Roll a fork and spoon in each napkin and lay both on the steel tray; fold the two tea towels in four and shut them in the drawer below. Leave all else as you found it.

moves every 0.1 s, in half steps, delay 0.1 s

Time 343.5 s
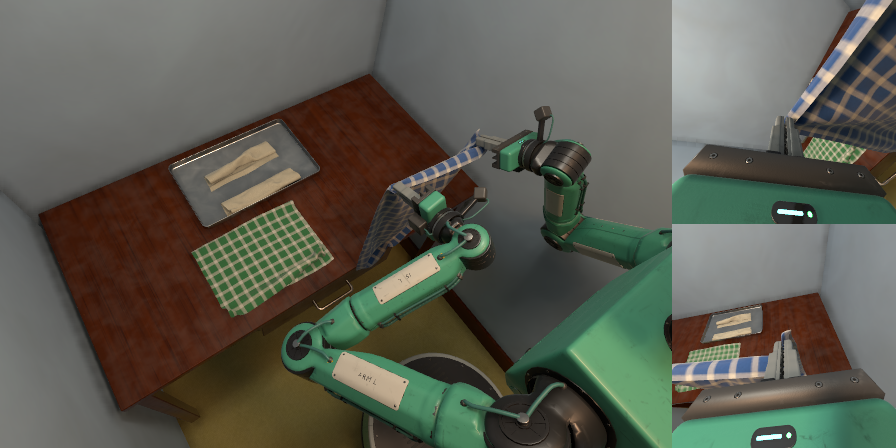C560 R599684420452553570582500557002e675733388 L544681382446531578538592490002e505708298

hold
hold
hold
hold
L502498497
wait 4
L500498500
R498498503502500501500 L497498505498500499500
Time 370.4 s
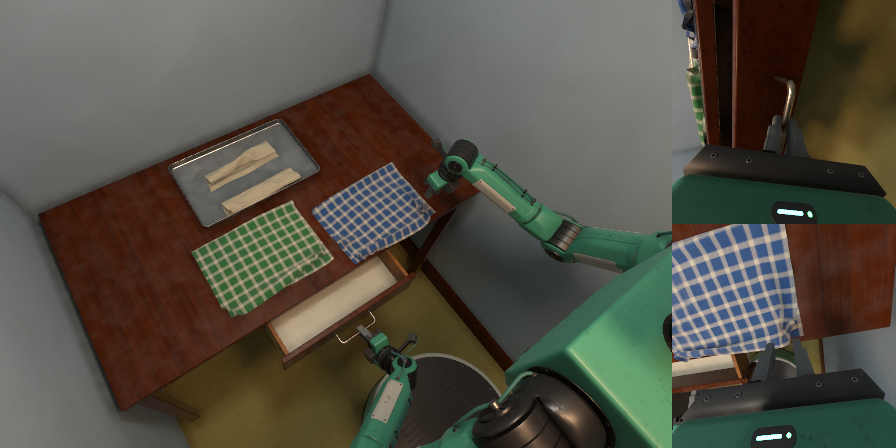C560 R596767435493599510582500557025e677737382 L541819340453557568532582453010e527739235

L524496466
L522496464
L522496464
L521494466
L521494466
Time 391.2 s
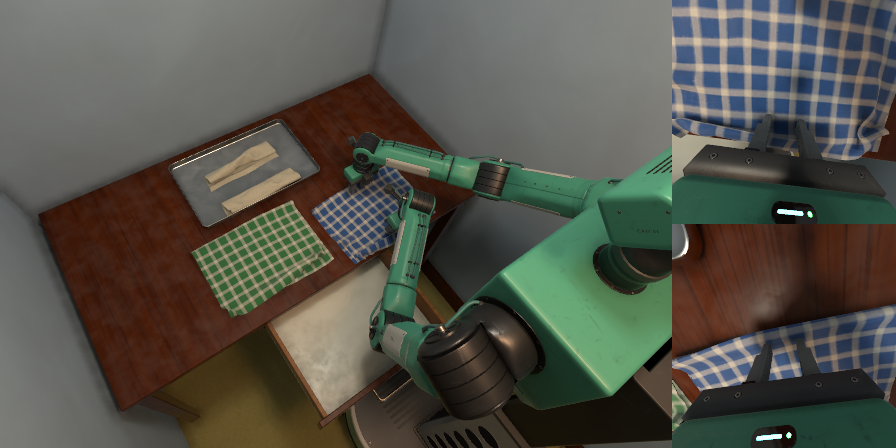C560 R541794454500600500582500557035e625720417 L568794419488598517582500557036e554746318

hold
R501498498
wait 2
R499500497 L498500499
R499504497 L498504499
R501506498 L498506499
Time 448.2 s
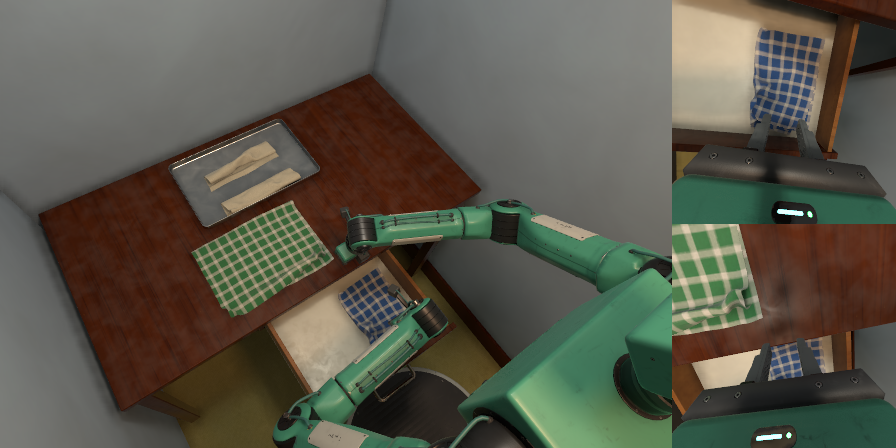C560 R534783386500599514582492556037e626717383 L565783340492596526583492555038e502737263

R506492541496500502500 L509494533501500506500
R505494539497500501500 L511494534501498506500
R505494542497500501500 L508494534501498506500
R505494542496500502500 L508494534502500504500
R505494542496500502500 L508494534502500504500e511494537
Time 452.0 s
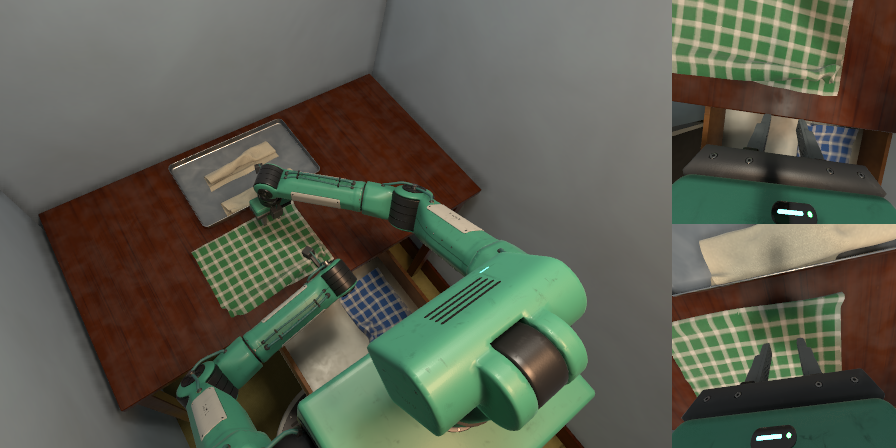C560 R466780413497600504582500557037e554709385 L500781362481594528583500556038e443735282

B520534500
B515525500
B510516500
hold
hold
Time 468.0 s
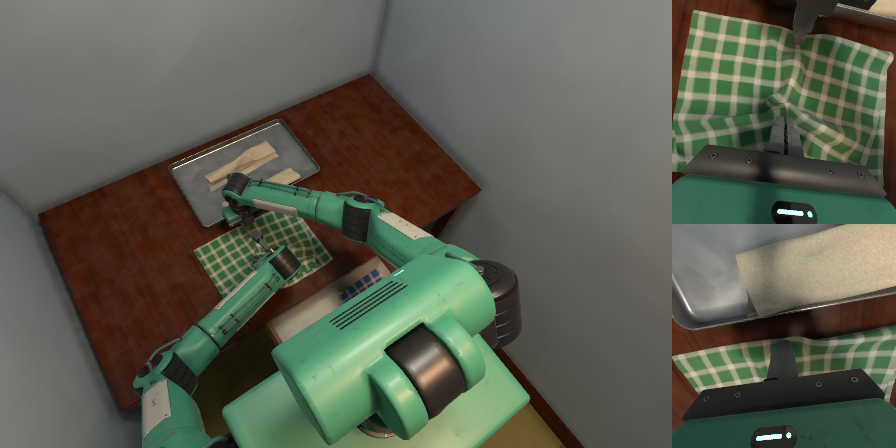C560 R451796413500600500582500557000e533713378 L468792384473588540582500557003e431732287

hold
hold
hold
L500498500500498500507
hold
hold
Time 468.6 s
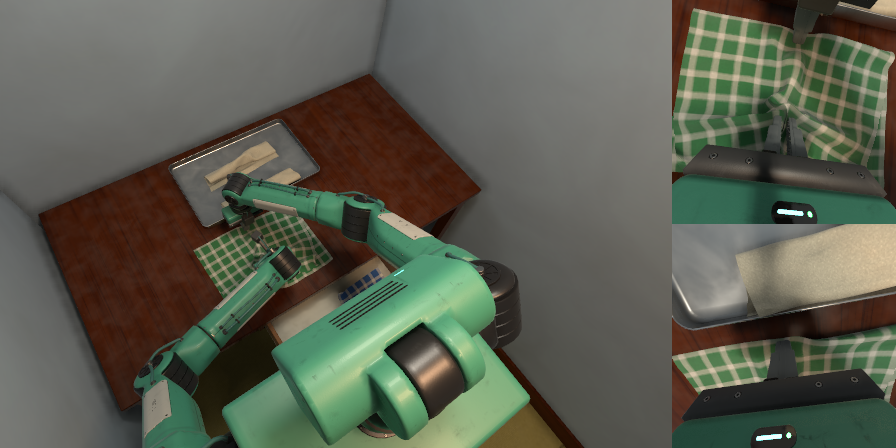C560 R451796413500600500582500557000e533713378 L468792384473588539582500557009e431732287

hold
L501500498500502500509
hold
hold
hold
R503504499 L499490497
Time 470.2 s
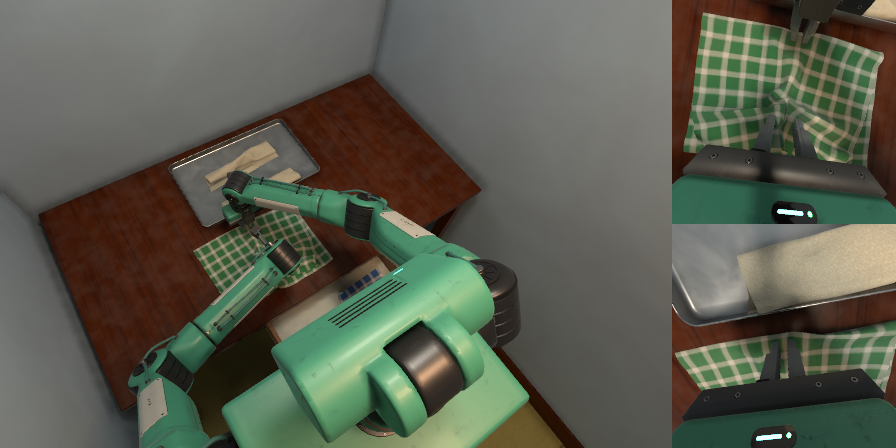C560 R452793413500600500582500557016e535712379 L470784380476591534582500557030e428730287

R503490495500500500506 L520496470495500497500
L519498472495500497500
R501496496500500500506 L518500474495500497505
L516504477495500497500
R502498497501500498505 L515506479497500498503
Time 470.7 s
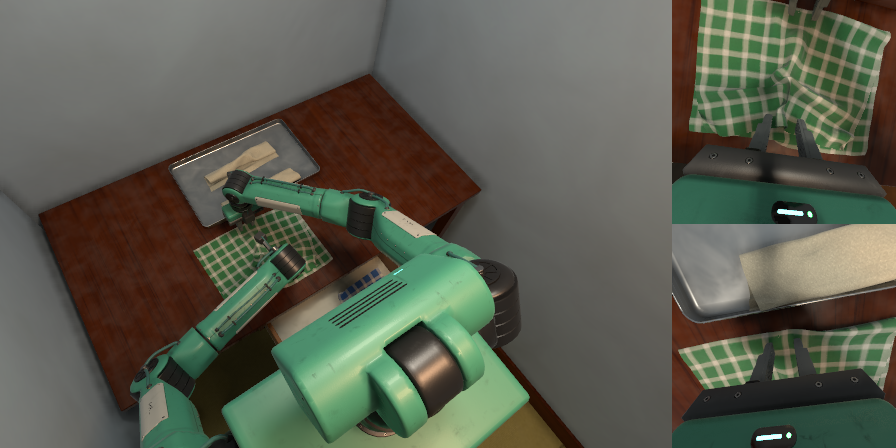C560 R452792413500600500582500557029e536712380 L475784374479593530582500557035e429732285

L514510480497500498500
R502498497500500500506 L514516480497500498503
R502500497 L514522480497500498500e503504495
R502502497 L512522482497500498500
R501502496 L507518486
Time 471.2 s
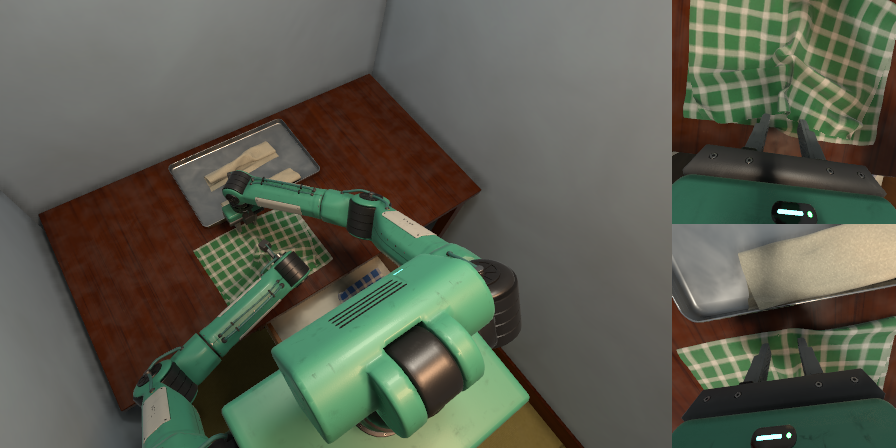C560 R452792413500600500582500557040e536713380 L478788369481595527582500557041e430734283

L505512489498500499500
R501500498 L503506495
R501500498500500500503
R501498498
hold
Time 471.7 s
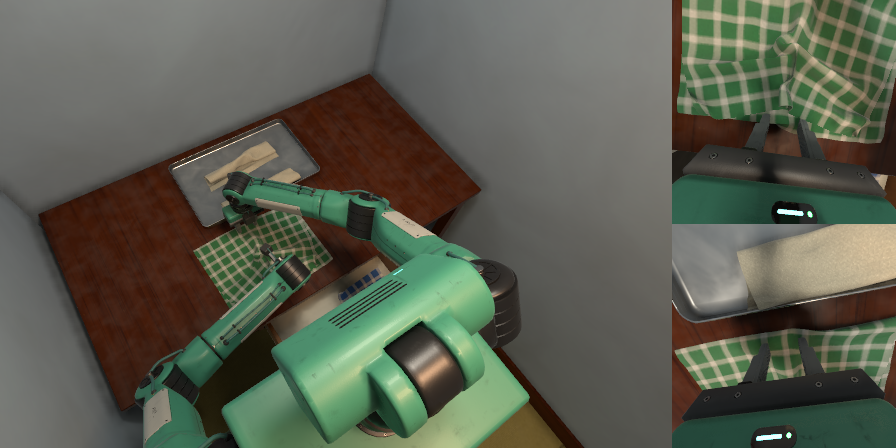C560 R452793412500600500582500557043e536713379 L479791368482595526582500557041e431735282

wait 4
L499496497
hold
hold
hold
L501500498
L499504497
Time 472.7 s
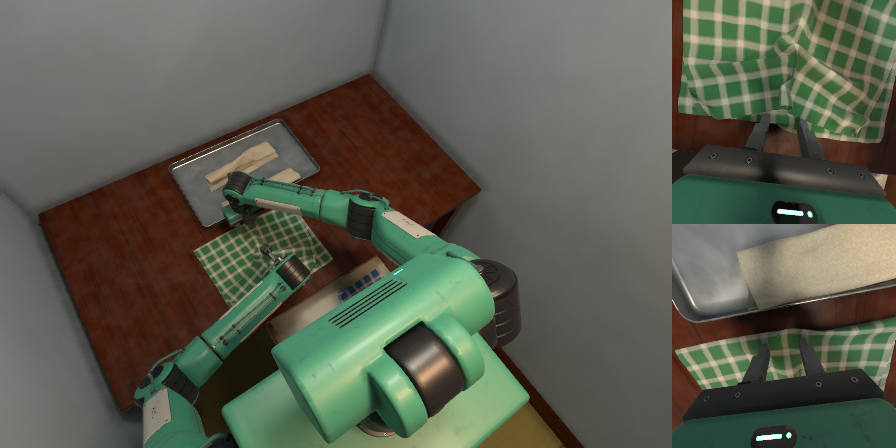C560 R452793412500600500582500557043e536713379 L479791367482595526582500557041e431735282

R499500497 L499506497
L497508498
R499500497 L497508501
R499500497 L497508501498500499500
R499502497 L499508502
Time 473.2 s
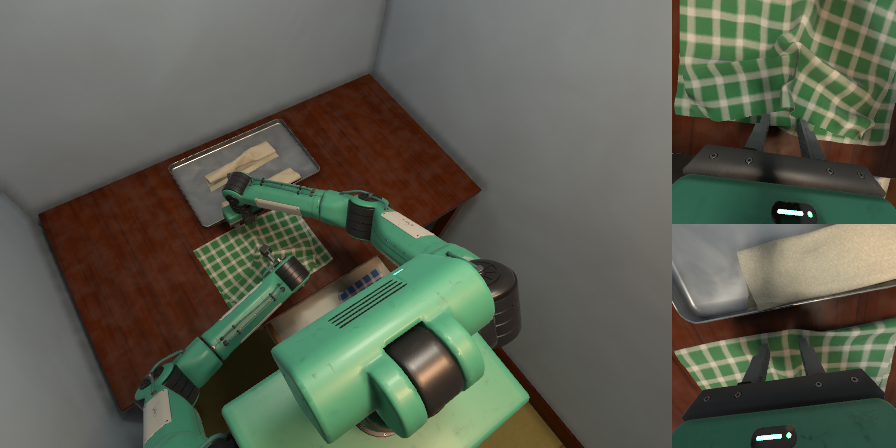C560 R452793412500600500582500557043e536713379 L479793368482595526582500557041e431735281

R502504497 L498506503
L498504503
R501500498 L496502502
R499498497500500500497
R499498497
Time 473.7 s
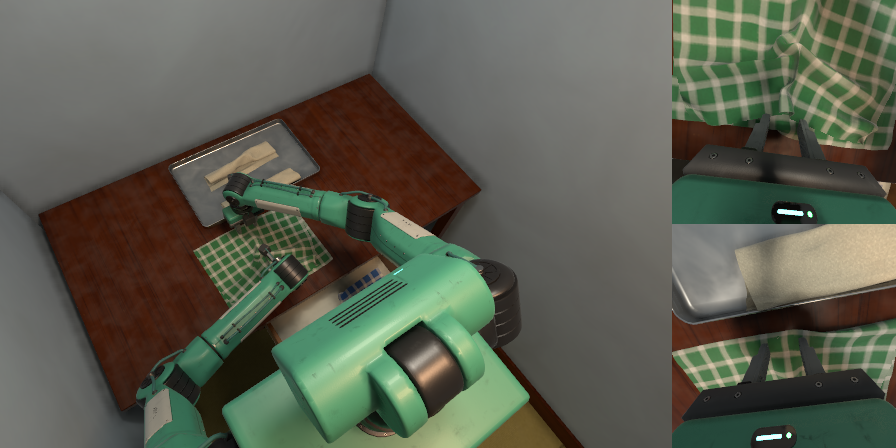C560 R452794412500600500582500557042e536713379 L478794369483595525582500557041e432735282

hold
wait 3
R501500498500500500503 L500500500
R501504498 L500502500
R501506498 L500504500
R501506498500500500497 L498506499
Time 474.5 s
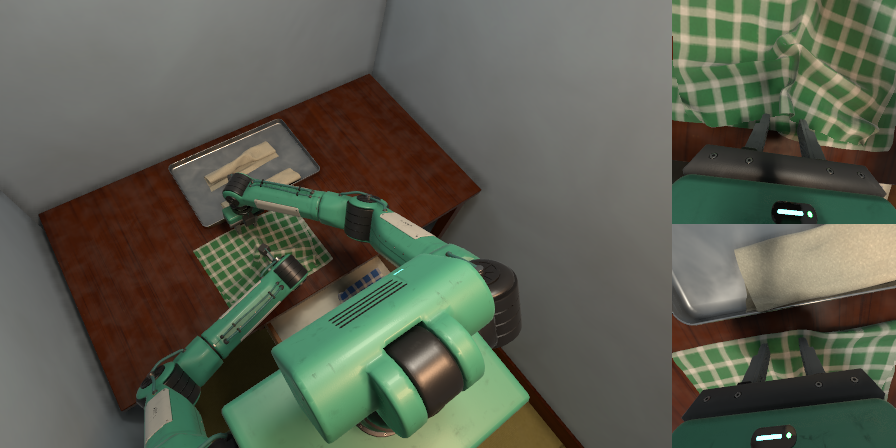C560 R452795412500600500582500557043e535713379 L478795369483595525582500557041e432735282

R502506497 L498506499
R502506497502500501490 L498508499
R501508498
R501508498500500500509 L498506499
R501506498
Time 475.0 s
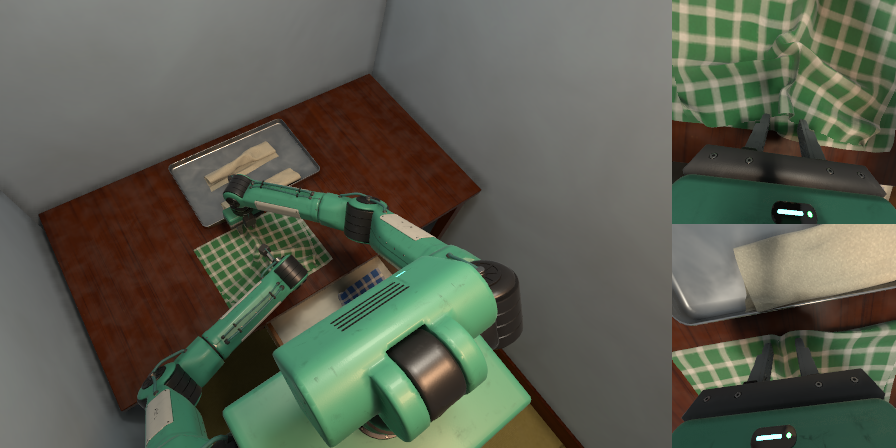C560 R452796412500600500582500557039e534713378 L478795369482595525582500557041e432735282

hold
R503506499500500500496 L498508499501500498496
hold
L498506499
hold
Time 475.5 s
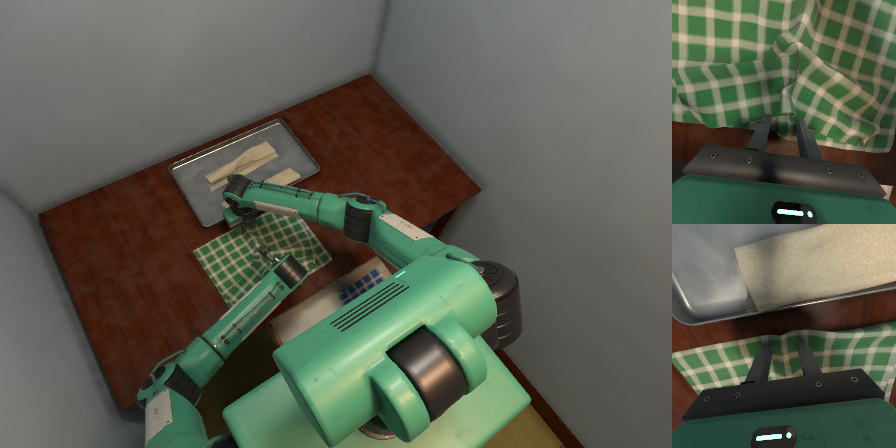C560 R452796412500600500582500557037e534713378 L478795369482595525582500557037e432735282

R504506498500500500495 L500506500500500500496
hold
hold
hold
R503508499500502500496 L500506500501500498495
hold
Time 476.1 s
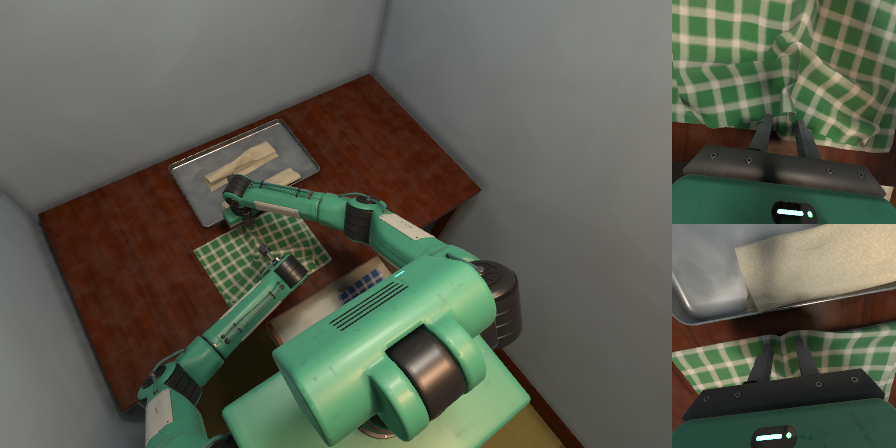C560 R452796412500600500582500557033e534713378 L478795369482595525582501557034e432735282

R504506498
hold
R503506499500500500495 L501506498501500498496
hold
hold
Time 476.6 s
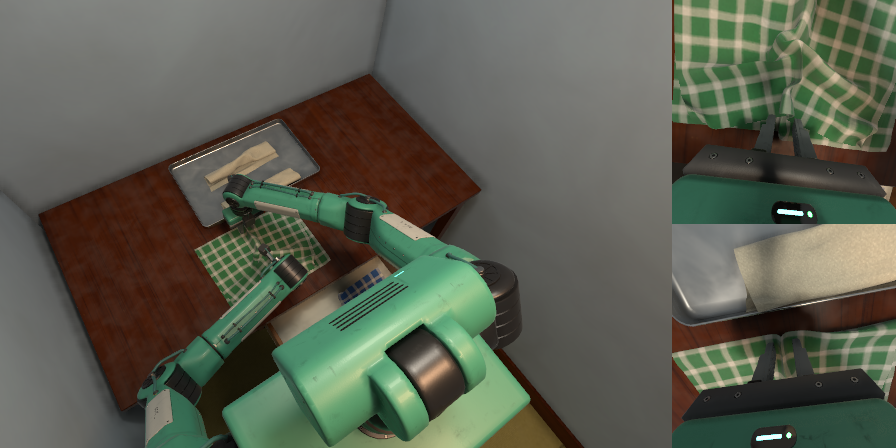C560 R452796412500600500582500557025e534713378 L478795369482595525582500557026e432735282

hold
R504508498500500500496 L501506498500500500495
hold
R504506498 L500508500
hold
R504506498498500499495 L499506497501500498496
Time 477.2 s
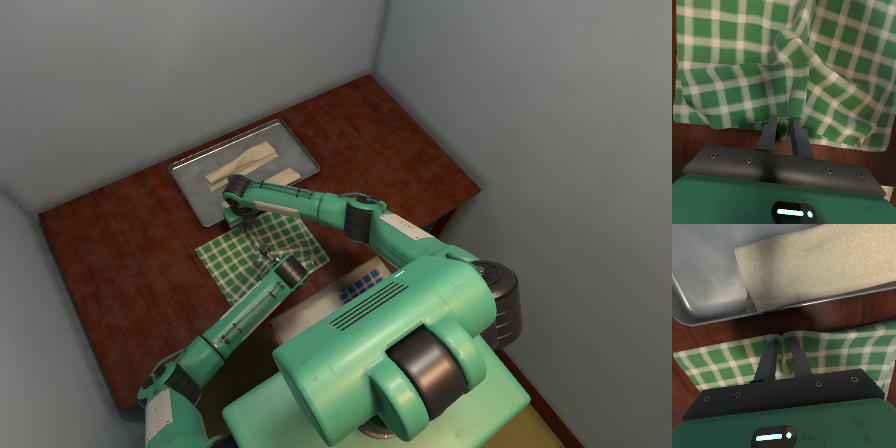C560 R452796412500600501582500557021e534713378 L478795369482595525582500557021e432735282

hold
R501508498500500500500
hold
R504506498500500500495 L501508498498500499496
hold
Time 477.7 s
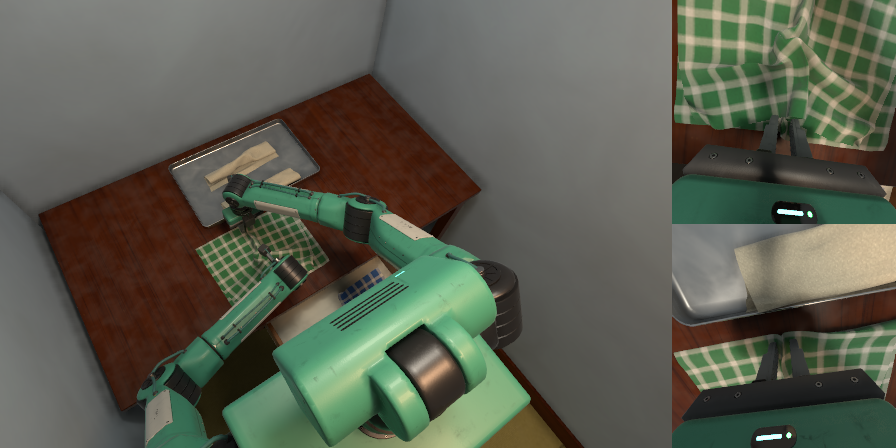C560 R452796412500600500582500557017e534713378 L478795369482595526582500557017e432735282

hold
L501506498
R504508498500500500495 L501506498501500498496
hold
hold
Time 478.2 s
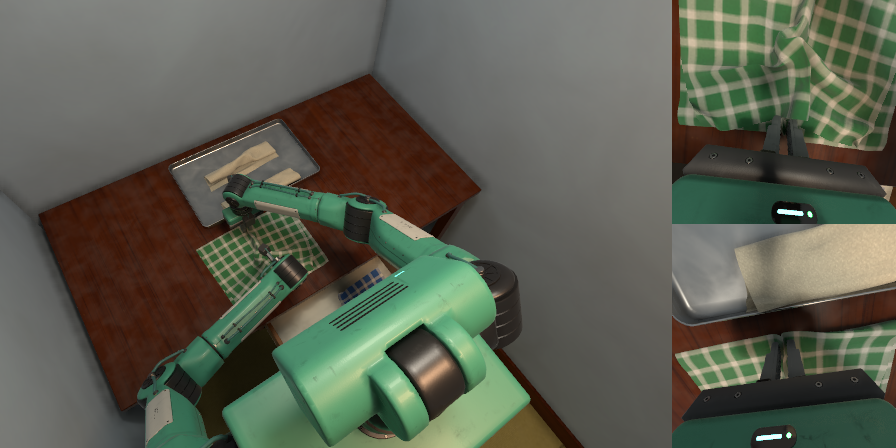C560 R452796412500600500582500557010e534713378 L478795369482595525582500557011e432735282

R504506498 L501508498500500500500
R504506498500500500497 L501508498500500500496
R504508498
L499506497
hold
L500508500500500500495
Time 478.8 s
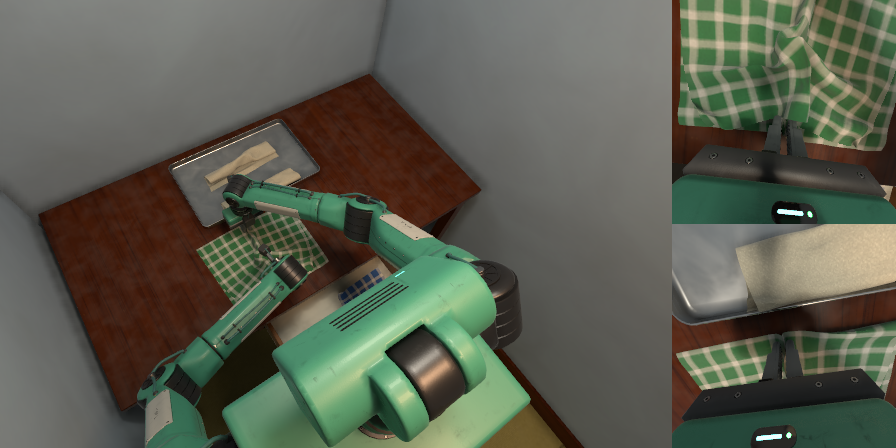C560 R451796412499600500582500557006e534714378 L478795369482595526582500557009e432735282

hold
R506506499 L499506497
hold
hold
R506508499 L499508497
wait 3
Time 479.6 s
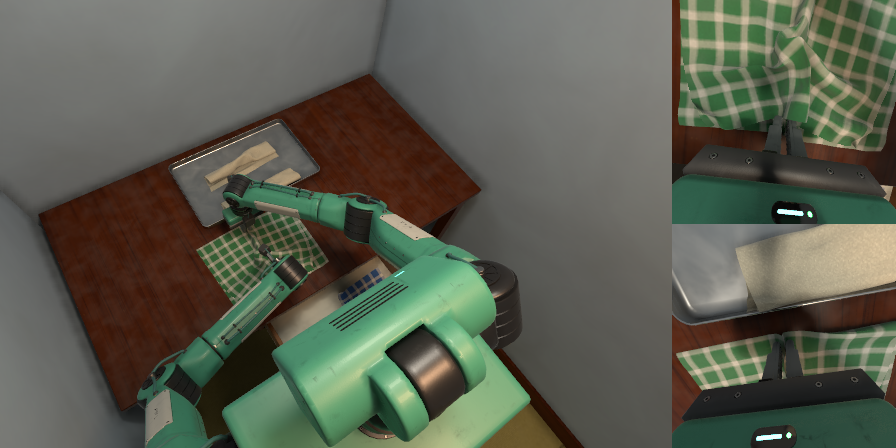C560 R451796412499600500582500557006e534714378 L478795369482595526582500557008e432735282

hold
hold
R506506499
hold
L499506497
R504508498
hold
L499508497
R504506501
hold
hold
R506508499
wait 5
R506506499
hold
L499506497
R504508498
hold
L499508497
R504506501
hold
hold
R506508499
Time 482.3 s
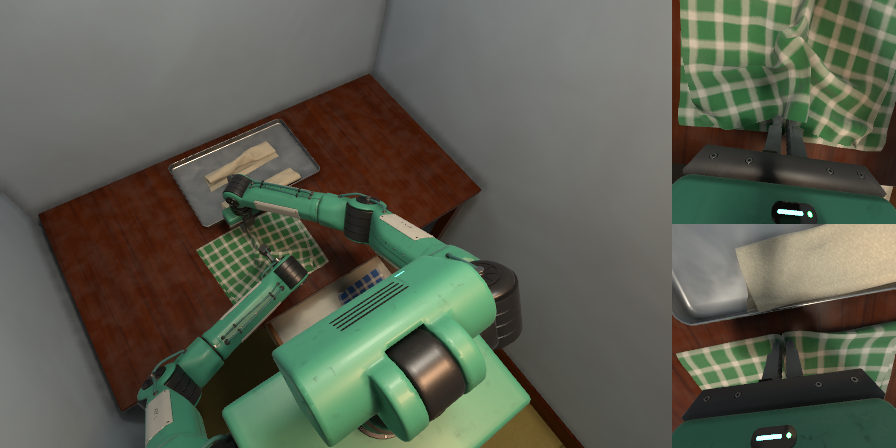C560 R451796412499600500582500557006e534714378 L478795369482595526582500557008e432735282

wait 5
R506506499
hold
hold
R504508498 L499506497
hold
hold
L499508497
R506506499
hold
hold
hold
R503508499
hold
hold
hold
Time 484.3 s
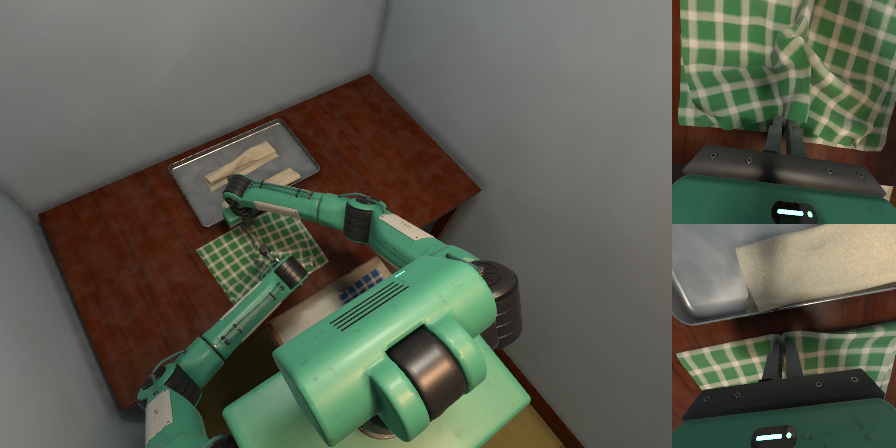C560 R451796412500600500582500557006e534714378 L478795369482595526582500557008e432735282

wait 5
R501498498
hold
R500500500 L499506497
hold
hold
R501498498
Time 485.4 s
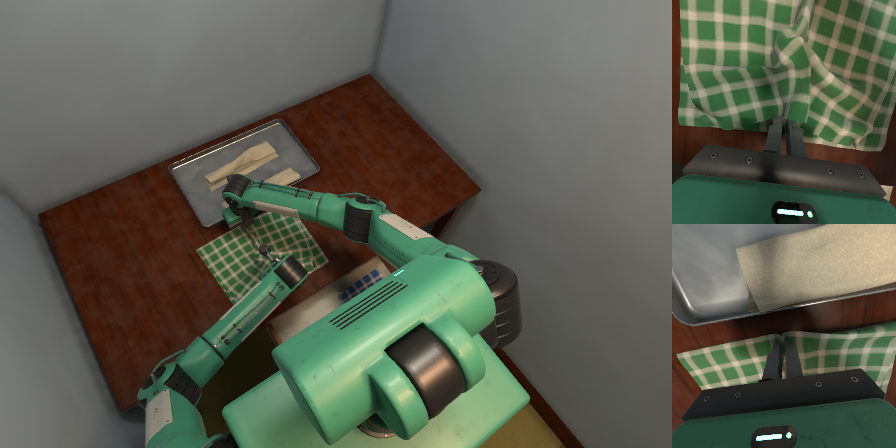C560 R451796412500600500582500557006e534714378 L478795369482595526582500557008e432736282

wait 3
R501498498500500500503
hold
R501498498500500500495
R501498498500500500495
R501498498500500500495
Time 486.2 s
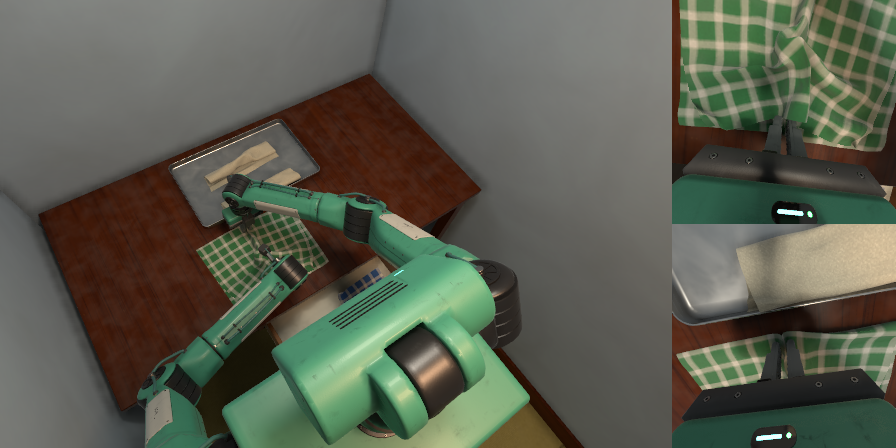C560 R451796412500600500582500557009e534714378 L478795369482595526582500557008e432736282

hold
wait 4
R503498499 L499500497
R506494499502500501500 L499492497
R506482499503502502500 L499482497498500499500
R504470498505502503500 L502472497
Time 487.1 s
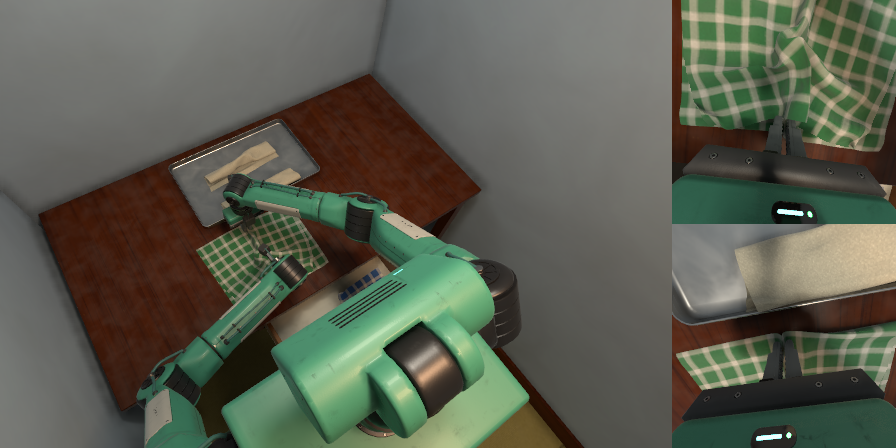C560 R452794412499600501582500557005e537714379 L478793369483595525582500557004e432735282

R502464497505500503500 L502468494
R502464497 L502464497
R501464496502500501500 L501466496
R499464497503500499500 L502466497503500499490
R499464497503500502500 L501466496
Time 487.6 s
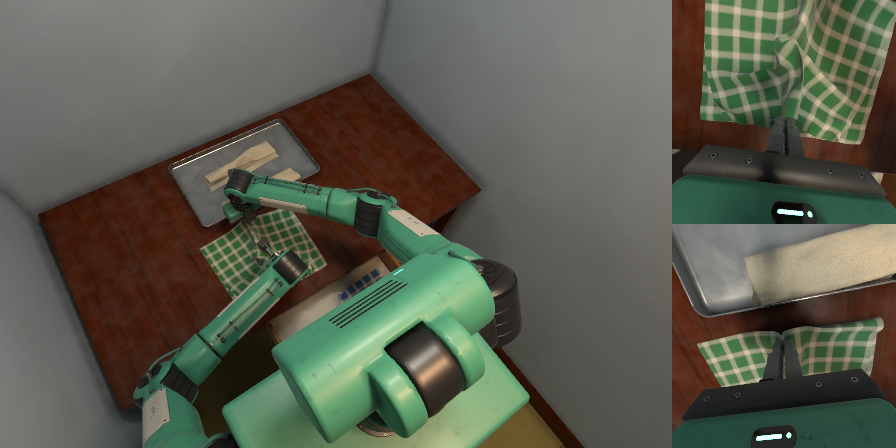C560 R452786412497600504582500557005e541713381 L478786369483595525582500557004e431735282

R502464497503500502500 L501464496
R502466497 L501464496e492490512
R501466496502500501500 L502466497e492490512
R499466497502500501500 L501466496501500503500e495490511
R501464498503500502500 L501466496e496492509
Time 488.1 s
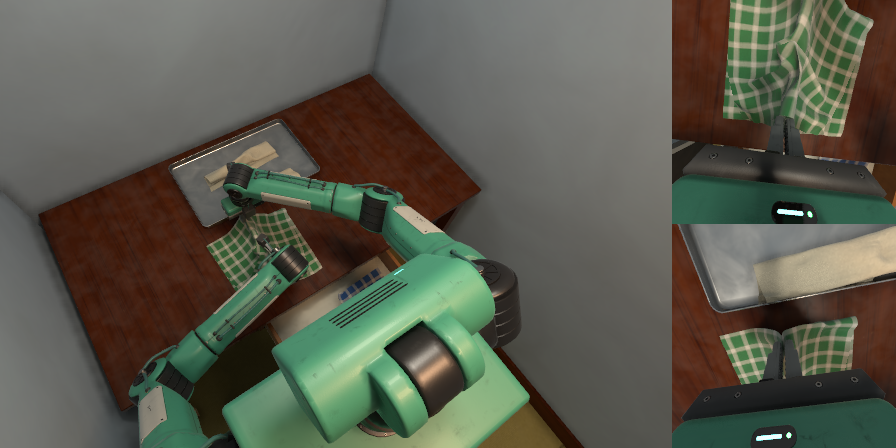C560 R452777412496600506582500557005e544711384 L478776368482595526582500557004e428733284

R502464497 L503466495e496492509
R502464497502500501500 L503466495
R501464496502500501500 L502464497502500501500
R502466497503500502500 L501466496
R501466496 L501466496
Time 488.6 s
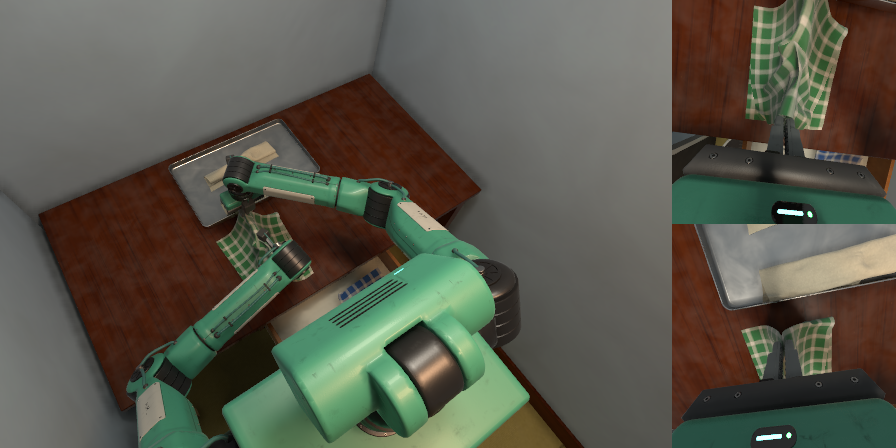C560 R453769411495600508582500557005e546709386 L479769368481594527582500557004e428731285

R501466496502500501500 L501466496502500501500
R501466496502500501500e499484512 L502464497
R501464498 L501464496
R501464498502500501500 L501464496502500501500
R501464496502500501500 L501466496
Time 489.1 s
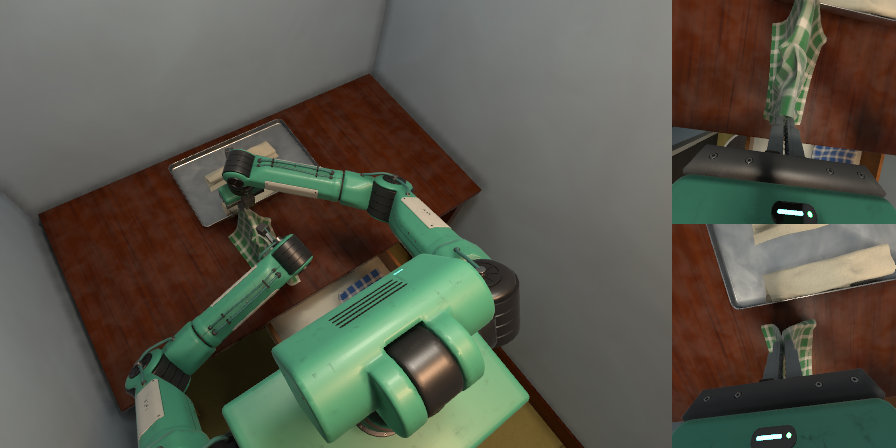C560 R453760411493599510582500557005e548706389 L479760367481594528582500557004e427730287

R501466496503500502500 L502466497
R501466496 L502468497502500501500
R502472497 L501474496e493490510
R499478497 L501480496e493490507
hold
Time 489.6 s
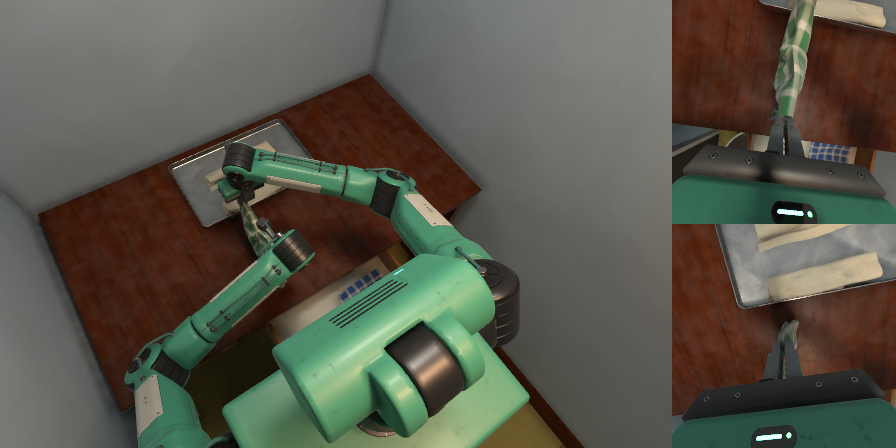C560 R453752411492599511582500557005e550704391 L479752367480594529582500557004e426727290

L499494497
L499498497
R501498498
R501498498502500501500
hold
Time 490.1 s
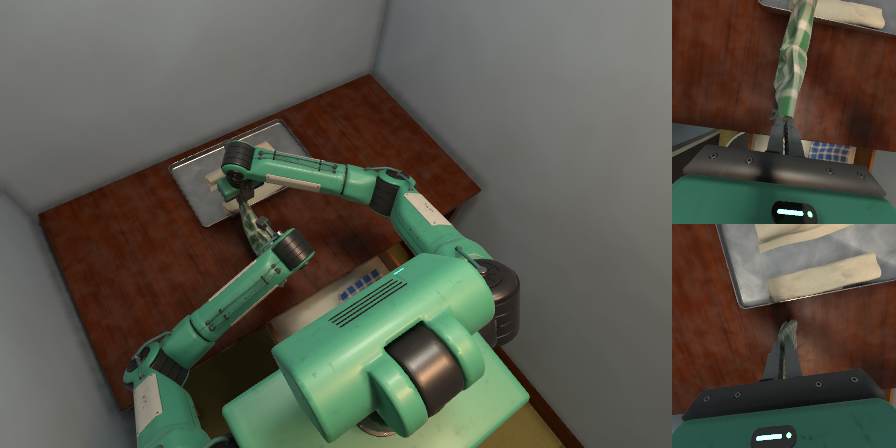C560 R453752411492599511582500557005e550703391 L479751367480594529582500557004e426727290

hold
hold
hold
hold
hold
